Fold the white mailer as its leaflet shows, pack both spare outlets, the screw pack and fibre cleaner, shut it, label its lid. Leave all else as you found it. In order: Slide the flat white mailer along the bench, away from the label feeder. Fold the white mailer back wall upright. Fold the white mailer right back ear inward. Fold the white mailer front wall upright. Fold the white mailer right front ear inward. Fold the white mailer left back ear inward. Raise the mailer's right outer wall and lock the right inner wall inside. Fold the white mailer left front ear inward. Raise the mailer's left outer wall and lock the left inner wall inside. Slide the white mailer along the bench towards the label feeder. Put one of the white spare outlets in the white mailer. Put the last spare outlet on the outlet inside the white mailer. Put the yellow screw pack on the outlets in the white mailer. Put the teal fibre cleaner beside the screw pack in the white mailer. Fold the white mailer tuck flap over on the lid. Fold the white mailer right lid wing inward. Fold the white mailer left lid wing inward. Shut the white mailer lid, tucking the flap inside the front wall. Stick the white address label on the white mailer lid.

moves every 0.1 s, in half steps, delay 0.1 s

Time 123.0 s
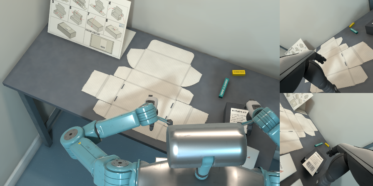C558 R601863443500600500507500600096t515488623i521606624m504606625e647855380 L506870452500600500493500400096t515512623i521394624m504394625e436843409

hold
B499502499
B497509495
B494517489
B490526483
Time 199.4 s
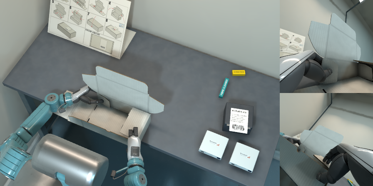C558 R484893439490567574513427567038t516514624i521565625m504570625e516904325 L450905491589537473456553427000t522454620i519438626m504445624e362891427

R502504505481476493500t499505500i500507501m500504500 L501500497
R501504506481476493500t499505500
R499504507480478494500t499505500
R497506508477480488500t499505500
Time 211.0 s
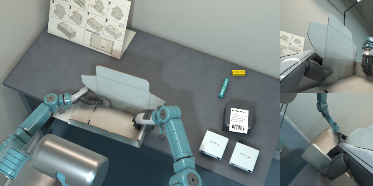C558 R497905454498600503408497538021t516532623i521566625m504569624e535863377 L449905490588539474455554429000t523454620i520438626m505447623e361891426

R502508499503496507500t500513496i499488497m500497499
R502508499501498506500t500514496i499487497m500496499
R500508500t500515496i499486496
Rt500516495i500485495m500496499
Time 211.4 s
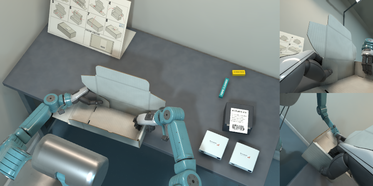C558 R497905454492600505407491536019t516533622i521567625m504568624e535864376 L449905490588539474455555430000t523454620i520438626m505447623e361891426

Rt500517495i500484495m500495499
Rt500517494
R502508499t500515495i499487496m500496499
R504508498500498500500t499512497i499488497m500498499
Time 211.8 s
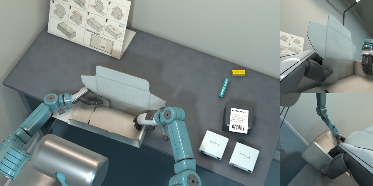C558 R497905454492600505407491536019t516533623i521566625m504567624e535864376 L449905490588539474455555430000t523454620i520438626m505447623e361891426

R505508498t499510497i499490497
Rt499508498m500498499
R505508498500500500500t499507498i500490497
Rt499506498
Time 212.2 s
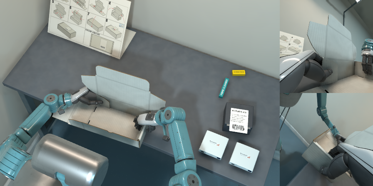C558 R498905454491600505407490535019t516533623i521567625m504568624e535865376 L449905490588539474455555430000t523454620i520438626m505447623e361891426

Rt498505499
Rm500498499
Ri500491498 Lt491480489m500503498
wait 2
R506506499501500506500
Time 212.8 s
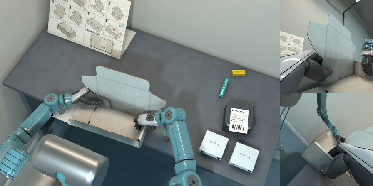C558 R498905453491599505407490535020t516533623i521567625m504568624e535865376 L449905489588539474455555430000t523454621i520438626m505447622e361891426

R506504499503500512500
R507504497507500515500t499505499
R507502497507500515500
hold
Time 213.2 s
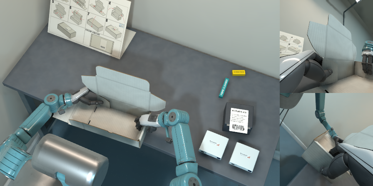C558 R498905453483598509408481534020t515533623i521567626m504568624e535867374 L449905489588539474455555430000t523454621i520438626m505447622e361891426

hold
R503502501
hold
hold
R504502498503500507500
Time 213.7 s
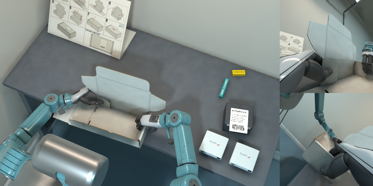C558 R499905453480598509408478534020t515533623i521567626m504568624e535868374 L449905489588539474455555430000t523454621i520438626m505447622e361891426

R504500498504500514500
R506500499505500515500
R506500499507500515500
R504500498504500509500
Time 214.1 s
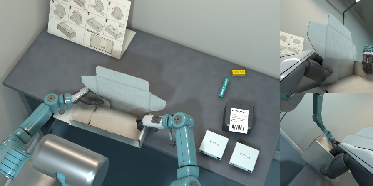C558 R499905453472595512411469533020t515533623i521567626m504568624e535869373 L449905489588539474455555430000t523454621i520438626m505447622e361891426

hold
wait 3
R504500498t501511496i499485495m500495498
Rt503521492i499479493m501491497
Rt503522492i499478492
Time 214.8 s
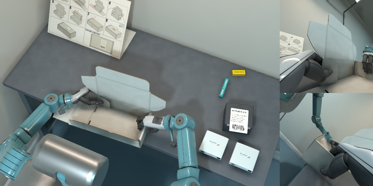C558 R499905453469594513412467533019t515534623i521567626m504568624e535870372 L449905489588539474455555430000t523454621i520438626m505447622e361891426

R504500498t503522492i499477492m500490497 L498500501
hold
hold
Rt502522491
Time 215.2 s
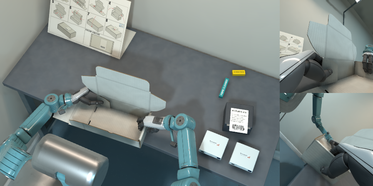C558 R499905453469594513412467533015t515535623i521565625m504566624e535870372 L449905489588539474455555430000t523454621i520438626m505447622e361891426

hold
hold
Lt490480489m500502499
hold
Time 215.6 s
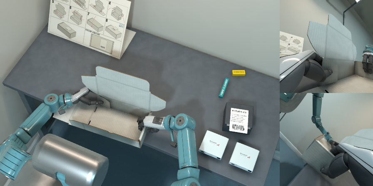C558 R499905453469594513412467533014t515535623i521564625m504565624e535870372 L449905489588539474455555430000t523454621i520438626m505447622e361891426

hold
hold
Rt502516494i499485495m501495498 L498502501
R502500499499500498500t501506498i500495498m500498499 L498504501
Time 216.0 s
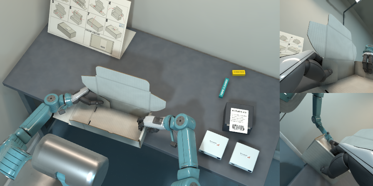C558 R499905453469594513412467533014t515536623i521564625m504565624e535870372 L449905489588539474455555430000t523454621i520438626m505447623e361891426

R498502501495500489500t500499500i500501500m500501500e506484508
R493502503491498476500t500499500i500501500 L497502499
R490504507489498470500t500498500i500501500m500502500 L497502497
R487504506489498470500t500498500i500502500m500502500 L498502496
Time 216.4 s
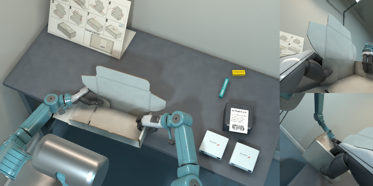C558 R499905453480598509408478533017t515534623i521566625m504566624e536867373 L449905489588539474455555430000t523454621i520438626m505447623e361891426

R487504506489498470500t500497500i500503500m500503500
R487504506488498468500t499497500m500502500
R487506506488500468500i500501500
R489504505489500472500t500497501m500500502
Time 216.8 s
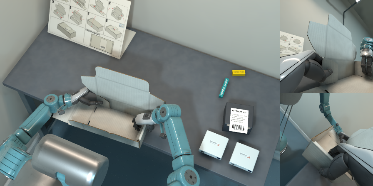C558 R497906454503600500406503533026t515529623i522569625m504569624e533862379 L449905489588539474455555430000t523454620i520438626m505447623e361891425

R496502502493500484500t500498501m500498502
R502502499m500497501
Rm501500500
Rt501511497i499492498m500497498
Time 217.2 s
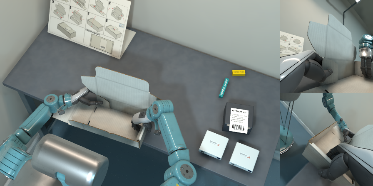C558 R497907454513599496407514533028t515526624i522569625m504568626e530858383 L449905489588539474455555430000t523454620i520438626m505447623e361891425

Rt502523493i499485496m500493497
Rt503529489i499480494m500490497
R501498502503498507500i499484495
R501496502507498515500t502526490i499484495m500493498
